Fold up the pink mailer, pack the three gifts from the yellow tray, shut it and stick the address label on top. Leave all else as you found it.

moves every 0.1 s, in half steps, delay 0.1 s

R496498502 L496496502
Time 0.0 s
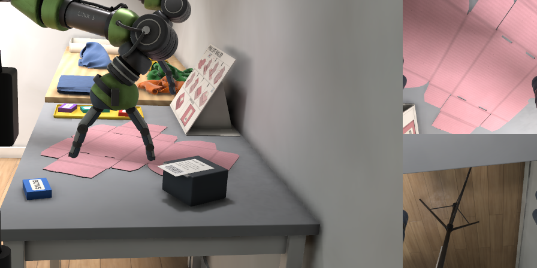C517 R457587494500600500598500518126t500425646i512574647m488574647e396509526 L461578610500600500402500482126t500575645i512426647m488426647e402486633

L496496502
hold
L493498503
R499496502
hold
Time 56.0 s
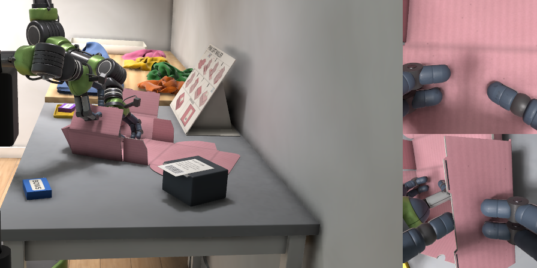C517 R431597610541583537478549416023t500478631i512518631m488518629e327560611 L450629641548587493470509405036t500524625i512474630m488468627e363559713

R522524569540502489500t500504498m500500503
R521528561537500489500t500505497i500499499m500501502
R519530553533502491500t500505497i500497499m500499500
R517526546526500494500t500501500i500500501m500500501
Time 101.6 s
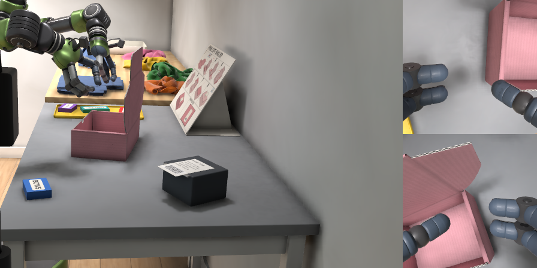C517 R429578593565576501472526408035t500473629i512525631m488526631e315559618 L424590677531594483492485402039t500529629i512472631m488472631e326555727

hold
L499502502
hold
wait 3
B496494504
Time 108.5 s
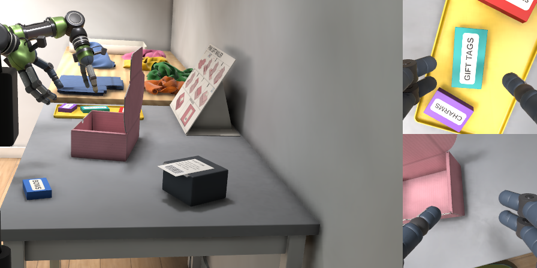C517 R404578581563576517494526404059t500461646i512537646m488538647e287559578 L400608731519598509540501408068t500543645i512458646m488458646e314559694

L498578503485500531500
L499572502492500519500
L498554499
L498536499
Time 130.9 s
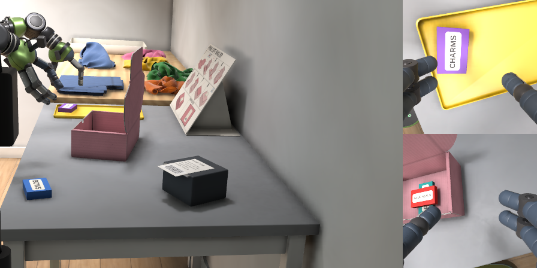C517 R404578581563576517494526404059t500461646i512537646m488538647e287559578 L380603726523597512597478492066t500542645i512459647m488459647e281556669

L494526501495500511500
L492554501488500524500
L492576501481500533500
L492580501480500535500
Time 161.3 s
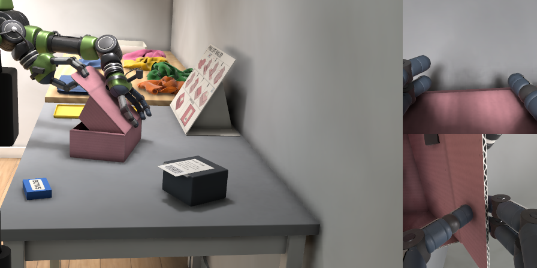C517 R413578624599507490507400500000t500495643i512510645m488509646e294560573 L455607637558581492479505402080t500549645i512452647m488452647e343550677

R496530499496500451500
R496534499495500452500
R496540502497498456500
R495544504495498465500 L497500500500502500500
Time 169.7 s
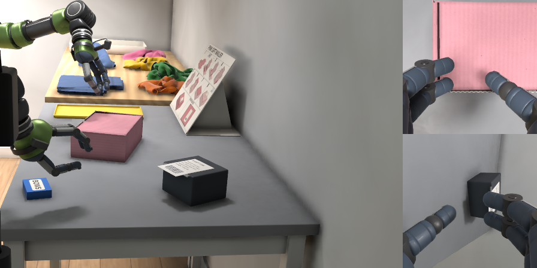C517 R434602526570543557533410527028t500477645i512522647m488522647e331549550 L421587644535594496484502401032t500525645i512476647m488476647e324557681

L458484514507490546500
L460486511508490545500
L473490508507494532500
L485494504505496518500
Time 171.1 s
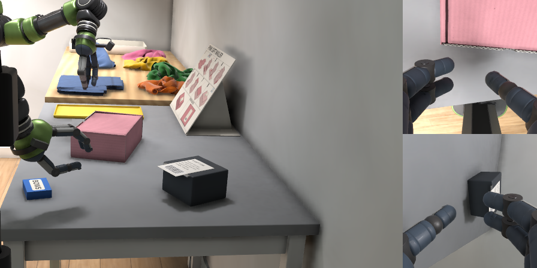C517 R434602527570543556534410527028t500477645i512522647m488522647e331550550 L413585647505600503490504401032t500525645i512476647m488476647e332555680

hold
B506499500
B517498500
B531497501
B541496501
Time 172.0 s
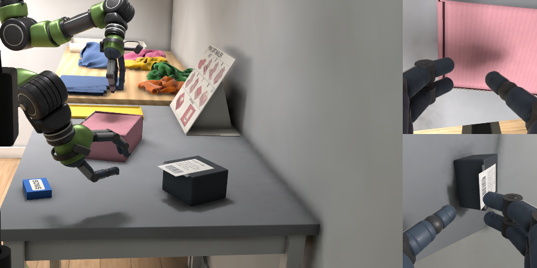C517 R461603523570544556534410528028t500477645i512522647m488522647e357549546 L440585643505600503491504401032t500525645i512476647m488476647e358555676

B536496501
B526497501
B513499500
hold
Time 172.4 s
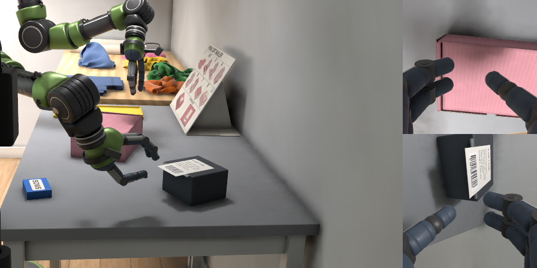C517 R472602521570543557534410528028t500477645i512522647m488522647e368550545 L451585641505600503491504401032t500525645i512476647m488476647e368555674

hold
hold
hold
hold
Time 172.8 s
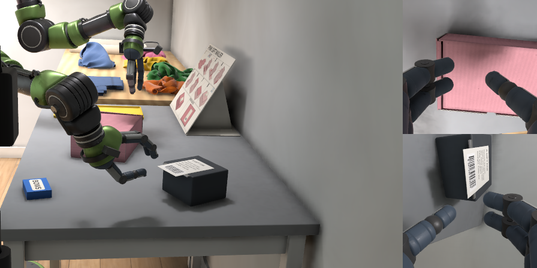C517 R471602521570543557533410528028t500477645i512522647m488522647e368550545 L449584641505600503491503401032t500525645i512476647m488476647e368555674

hold
hold
hold
hold
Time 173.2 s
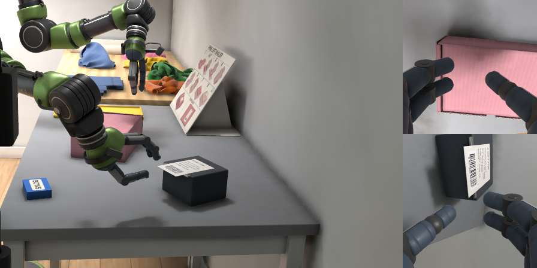C517 R472602521570543557533410528028t500477645i512522647m488522647e369550544 L451585641505600503491504401032t500525645i512476647m488476647e369555674

hold
hold
hold
R504520512
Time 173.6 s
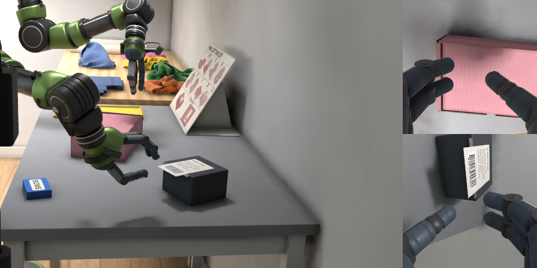C517 R472602521570543557533410528028t500477645i512522647m488522647e369549544 L450585641505600503491504401032t500525645i512476647m488476647e369555674

R507540525500502500500
R516550533
R523544533
R520526524
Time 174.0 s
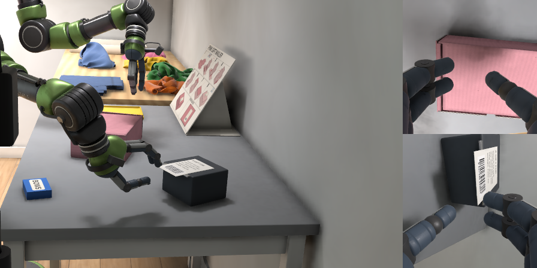C517 R474609525571543556534410527028t500477645i512522647m488522647e370549545 L450585641505600503491504401032t500525645i512476647m488476647e369555674

hold
R502502504
hold
hold
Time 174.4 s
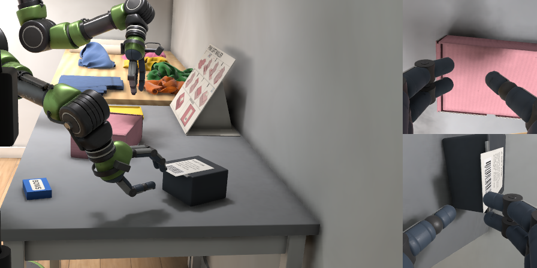C517 R476611527571543556534410527028t500477645i512522647m488522647e371549545 L450585641505600503491504401032t500525645i512476647m488476647e369555674

hold
R514498515
R528498527t500503500i500497500m500497500
R538498536t500503499i500497499m500497499
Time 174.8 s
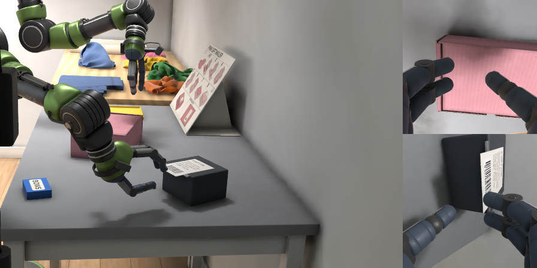C517 R478611528571543556534410527027t500477645i512521647m488521647e373548546 L450585641505600503491504401032t500525645i512476647m488476647e369555674

R536498535t500503500i500497500m500496500
R528498527t500504500i500495500m500495500
R517496517
Rt500504500i500495500m500495500
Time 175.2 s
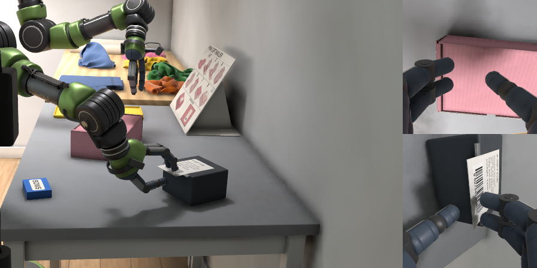C517 R483611533571543556534410527017t500482645i512517647m488516647e376546546 L450585641505600503491503401032t500525645i512476647m488476647e369555674

Rt500504500i500495500m500495500
R499498502t500504500i500495500m500495500
Rt500504500i500495500m500495500
Rt500504500i500495500m500495500
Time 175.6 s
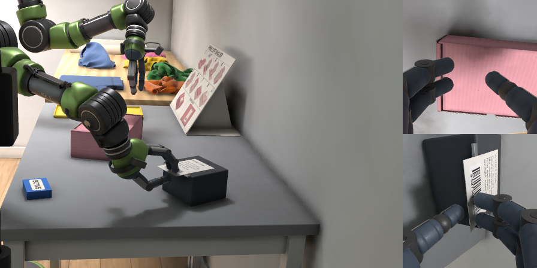C517 R483611533571543556534410527007t500486645i512511647m488511647e377546546 L450585641505600503491504401032t500525645i512476647m488476647e368555674

Rt500504500i500495500m500495500
Rt500504500i500495500m500495500
Rt500504501i500499500m500499500
Rt500501500i500499499m500498499
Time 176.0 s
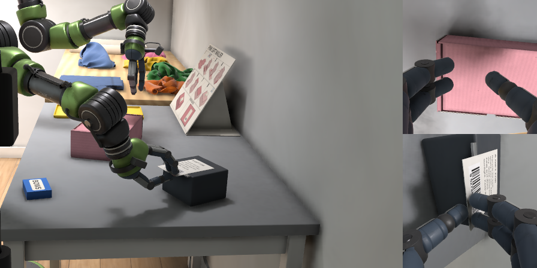C517 R483611533571543556534410527001t500491646i512508647m488508648e377546546 L450585641505600503491503401032t500525645i512476647m488476647e369555674

Rt500504498i500496498m500495498
Rt500507495i500492496m500491496
Rt500509495i500490496m500489495
hold
hold
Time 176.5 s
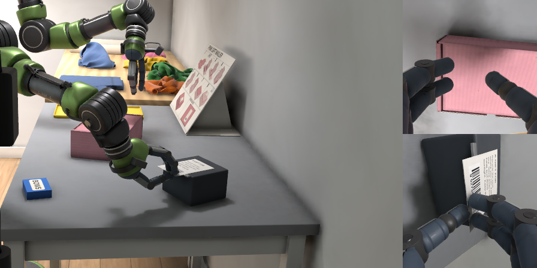C517 R484611533571543556534410527000t500492644i512507646m488507647e377546546 L450585641505600503491503401032t500525645i512476647m488476647e369555674

R496482502i500492497m500491496
R493462507500502500500
R479446529500508500500
R460440557500514500500
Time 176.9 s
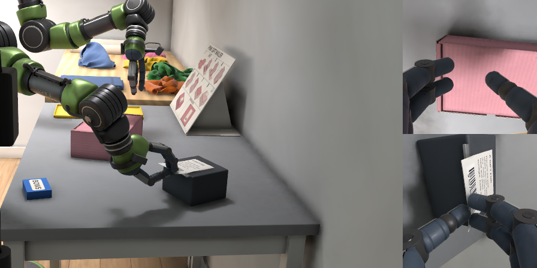C517 R483607534571543555534410527000t500494643i512505646m488503645e374548548 L451585641505600503491504401032t500525645i512476647m488476647e369555674

R443438585501518498500m500496498
R431440601500522497500
R427446610500524497500
R427454615501526498500
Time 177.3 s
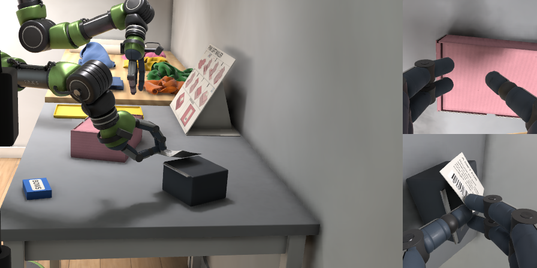C517 R473597549577544546537410523000t500494643i512504645m488503645e356557560 L450585641505600503491504401032t500525645i512476647m488476647e369555674

R425468616502526497500
R424482618502526497500
R421492618502526497500
R421496618501526498500
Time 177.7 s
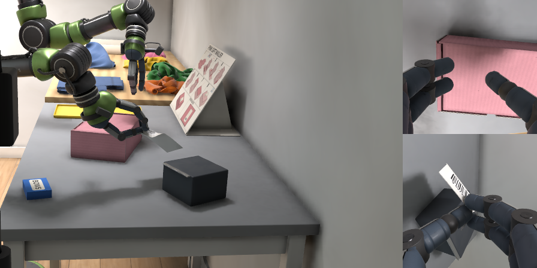C517 R461593568584543533539410517000t500494643i512504645m488503645e336560569 L450585641505600503491503401032t500525645i512476647m488476647e369555674

R421500618501526498500
R421502618501526498500
R423502620502526497500
R423500620502526497500
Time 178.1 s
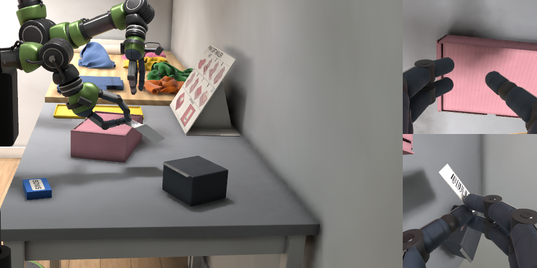C517 R448594587589542520541409510000t500494643i512504645m488503645e320559568 L450585641505600503491503401032t500525645i512476647m488476647e369555674

R423500620502526497500
R421500618501526498500 L497500498
R421502618501526498500 L488510486
R424502618501526498500 L480522473
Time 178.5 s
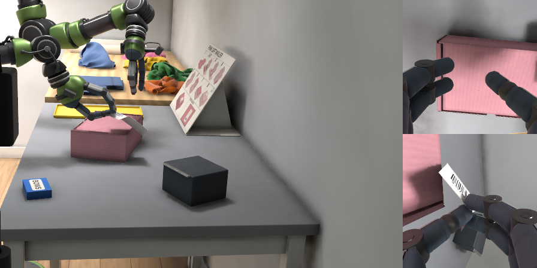C517 R435594607591541506541409504000t500494643i512504645m488503645e317558560 L450585641505600503491503401032t500525645i512476647m488476647e368555674

R425506616502526501500 L472530463
R430510610502524504500 L470532459
R446524580501518508500 L467534460
R469536547502510514500 L469534461
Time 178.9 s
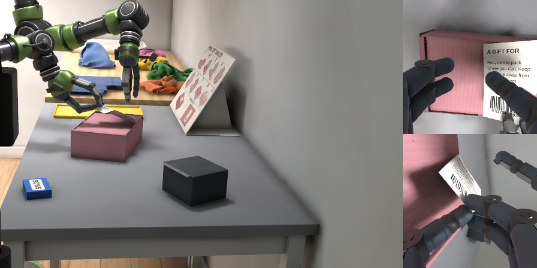C517 R424596624591542493542409497000t500494643i512504645m488503645e327559560 L446591634505600503491504401032t500525645i512476647m488476647e364556673

R486544517503504517500 L470534459
R492542504503500517500 L472536460
R493538500501500516500 L479544471
R494532501502500514500 L487554484
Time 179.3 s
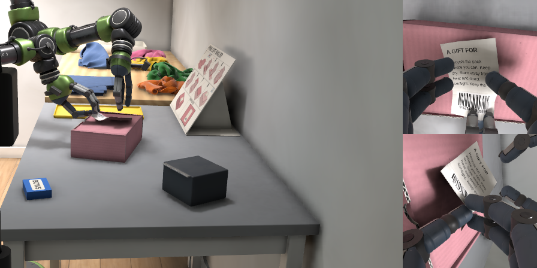C517 R422603626586550492550413496000t500494643i512504645m488503645e328559563 L441597628505600503491504401032t500525645i512476647m488476647e360557672

R496522499 L495556497
R497512500501500506500 L497550500
L499542502
L499538502
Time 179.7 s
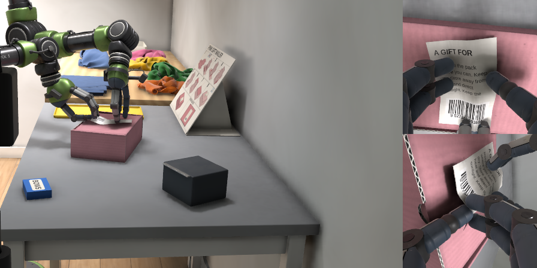C517 R421605626584553492553415495000t500495643i512505646m488505645e329559563 L441606627505600503491503401033t500525645i512476647m488476647e359557673

Ri500493497m500494498 L499524502
hold
hold
hold
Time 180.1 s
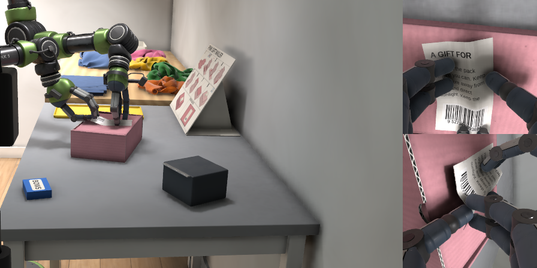C517 R421605626584553492553415495000t500495643i512505646m488505646e329559564 L441606627505600502491502400032t500525645i512476647m488476646e359557673

R502500501 Lt500500501
hold
Lt500500502
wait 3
Lt500501501m500501500
Li500501499
Rt500503499i500495498m500496499
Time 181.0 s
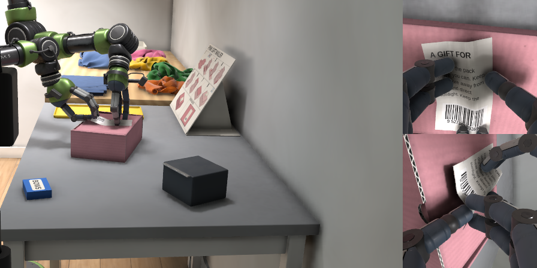C517 R421605626584553492553415495000t500494643i512504646m488504646e329559564 L441606627505600501490502400032t500524645i512476647m488475646e359558673

R500502500t500501500i500499500m500499500 Lt500502502
R498504499t500499500i500501500m500501500
Rt500498500i500503500m500503500 Li500499501m500502501
Rt500496500i500504500m500504500
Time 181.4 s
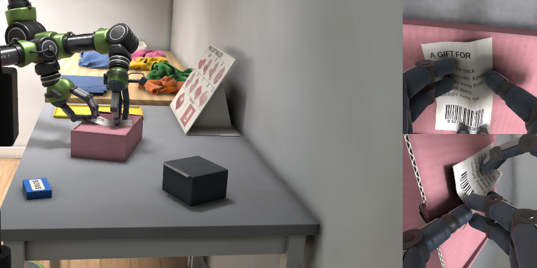C517 R421605626584553492553415495000t500494643i512506646m488506646e329559564 L441606627505600501490501400031t500524645i512477646m488476647e359558673

Rt500494500i500506500m500506500
Rt500485501i500511500m500512500
Rt500482503i500509501 Lt500502501
Rt500480504m500507501
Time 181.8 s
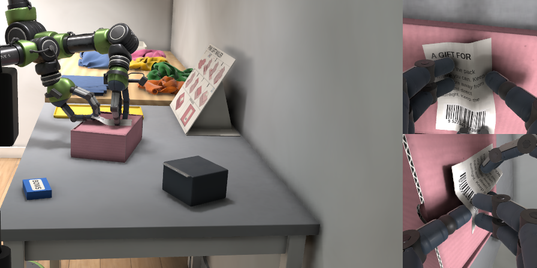C517 R421605626584554493553416495008t500490642i512515646m488516646e329559564 L441606627505600501491501400031t500524646i512476647m488478647e359557673

Rt500479504 Lm500499500
R498510499t500479504
R498508499t500479504i500501500 Lm500498500
R498506499t500479504
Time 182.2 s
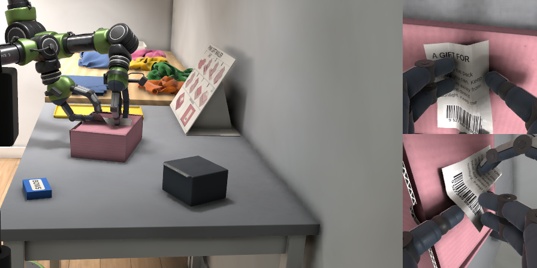C517 R421604626584554493554416495017t500484643i512517647m488519647e329559564 L441606627505600501491502400031t500524645i512476647m488477646e359557673

R498506499t500479504
R498504499t500480503 Lt500503502
Rt500481503 Lm500498501
R496506499 Lt500504502
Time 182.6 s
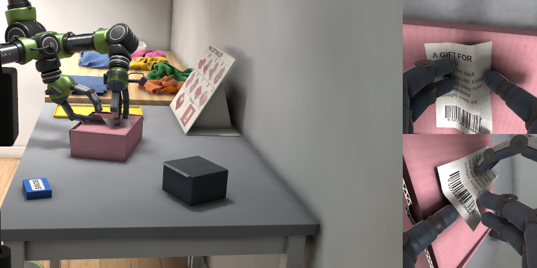C517 R421603626584554493554416495023t500478645i512518647m488519647e329559564 L441606627505600501490501400031t500524645i512476647m488477646e359558673

R490508500 L498522506
R483510500t500485502 Li500500499
R476510500t500487502
R467510501
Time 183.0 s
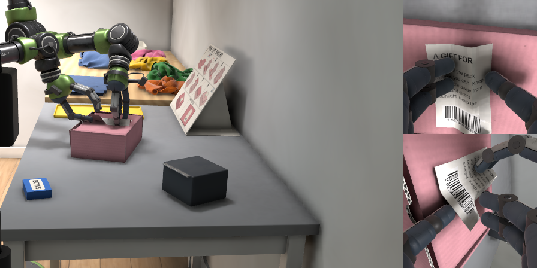C517 R420602627584554493553416495025t500476646i512518647m488519647e329559563 L441606627505600501490501400031t500525645i512476646m488477646e359558673

R460510501t500488502
R456508501 Li500500501
R454508502t500489501 Lm500498501
R457506502
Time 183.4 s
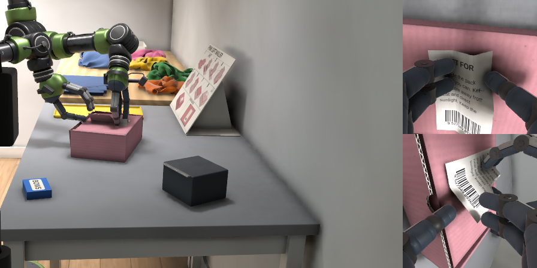C517 R414603627584553492553415495024t500477646i512518647m488519647e327559560 L441606627505600501490501400032t500525645i512476647m488477646e359558673

R470506501t500489502 Lt500504502m500497501
Rt500496501
R497500500t500510499
Rt500513498
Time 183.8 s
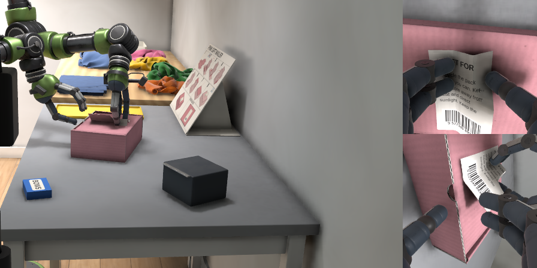C517 R410603627584554492553416495030t500471647i512518647m488519647e327559558 L441606627505600501490501400032t500525645i512476647m488476647e359558673

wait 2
Lt500505502
hold
R503502500
hold
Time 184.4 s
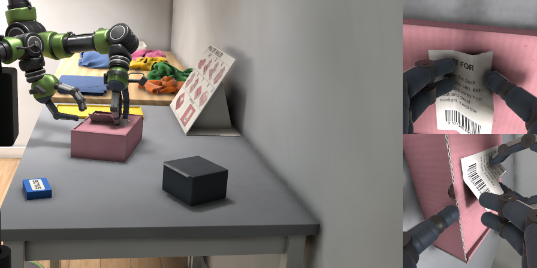C517 R410603627584554492553416495021t500480646i512518647m488519647e327559558 L441606627505600501490501400032t500525645i512476647m488476647e359558673

Li500500499
Lm500496501
R502502501
hold
Li500500501
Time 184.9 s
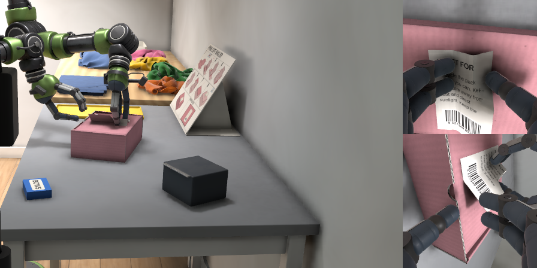C517 R410604627584554492553416495021t500480646i512518647m488519647e327559558 L441606627505600501490501400032t500525645i512476646m488476646e359558673

R492506504500500497500
R474514509499500492500
R466534510500500490500
R472558505500500490500
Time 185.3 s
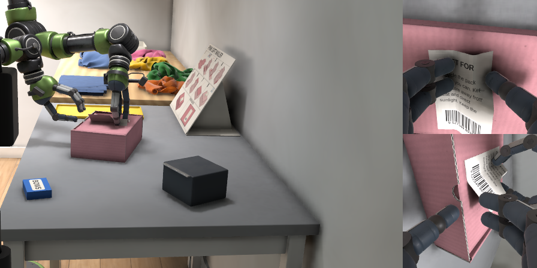C517 R407605628586551492550414495021t500480646i512518647m488519647e327559557 L441606627505600501490501400032t500525645i512476647m488476647e359558673

R486574500499500492500
R496580495
R506566495499500494500
R518546495
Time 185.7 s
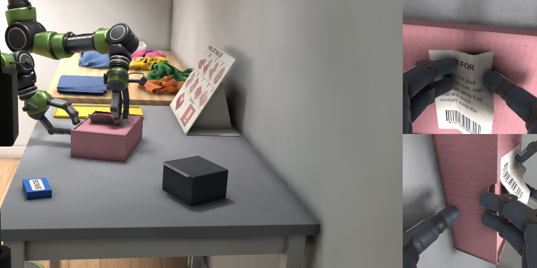C517 R405617628588547491546412496021t500480646i512518647m488519647e328559556 L441606627505600501490501400032t500525645i512476647m488475647e359558673

R521524495
Lm500498501
hold
hold
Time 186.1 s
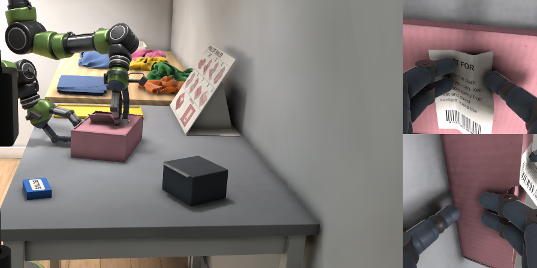C517 R408620627589546492546411496021t500480646i512518647m488519647e328559557 L441606627505600501490501400032t500525645i512476647m488475647e359558673

Lt500506502i500499500
L498520503t500508501i500497500m500496501
L498518503t500511501i500496500m500493501
L498516503504498501500t500512501i500495500m500492501
Lt500512502m500491501
Lt500512502i500496500m500491501
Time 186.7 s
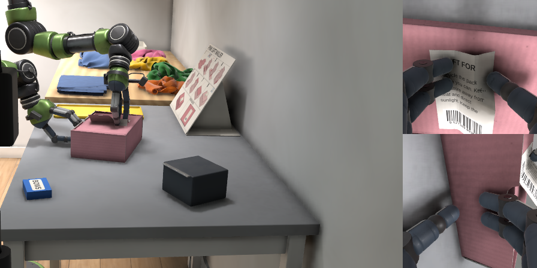C517 R408620627588546491546411496021t500480646i512518647m488518647e328559557 L441606628505600502491502400037t500527645i512473647m488474646e359558673

Lt500515502i500494500m500490501
Lt500516502m500491501
Lt500516502i500498500m500492501
Lt500516502
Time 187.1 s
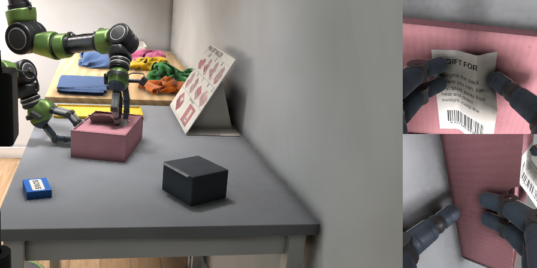C517 R408620627588546492546411496021t500480646i512518647m488518647e328559557 L441606628505600502491502400046t500530645i512468647m488467647e359558673

Li500501500
Lt500507501m500498500
Lt500496499i500504499m500504499
Lt500490499i500506499m500509499
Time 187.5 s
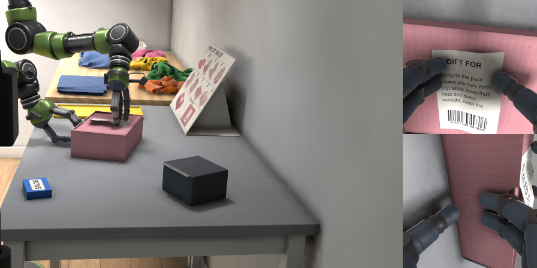C517 R408620627588546491546411496021t500480646i512518647m488518647e328559557 L441606628505600502491502400051t500534645i512468647m488463647e359558673

Lt500488498i500508499m500512499
hold
Lt500492499
Lt500499500i500499500
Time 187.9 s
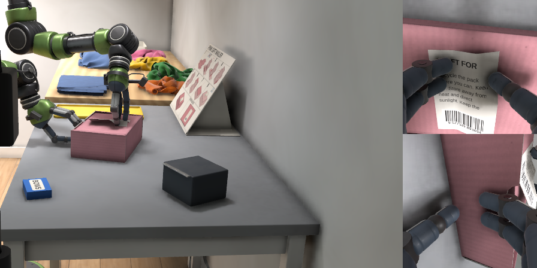C517 R408620627588546492546411496021t500480646i512518647m488518647e328559557 L441606627505600502491503400036t500525643i512476646m488469646e359558673

Lt500498501i500500501m500504500
L498510503497500500500t500500502i500499501m500501501
L497506505487500501500i500498501
L497504508479500502500i500499500
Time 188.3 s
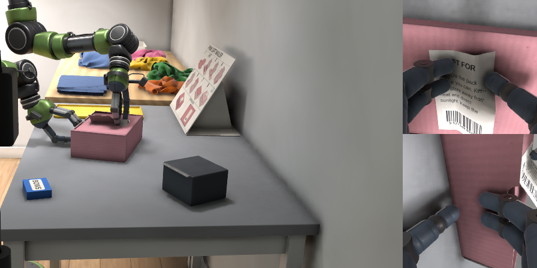C517 R408620627588546492546411496021t500480646i512518647m488518647e328559557 L441606627505600501491502400033t500524644i512476646m488473646e359558673

L497504508472500502500t500501501
L498504506474500502500
Lt500506500i500494501m500496501
R500500500 L497506500492500501500
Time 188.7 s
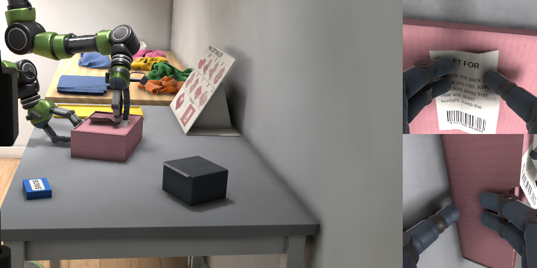C517 R408620627588546492546411496020t500480646i512518647m488518647e328559557 L441606628504599488491488401034t500526645i512476646m488474645e357558675

Lm500496502
Lt500503500i500492501m500495502
Li500491501m500494502
Li500491501
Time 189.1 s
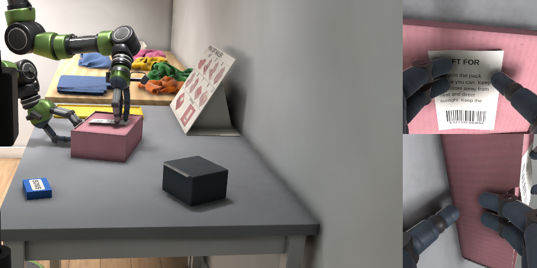C517 R408620627588546492546411496020t500480646i512518647m488518647e328559557 L441605628504599486491487401042t500531645i512473646m488472645e358558675

Li500491501m500493502
L500500500500500500500i500491502m500493503
Lm500492503
L499500502i500492502m500492503
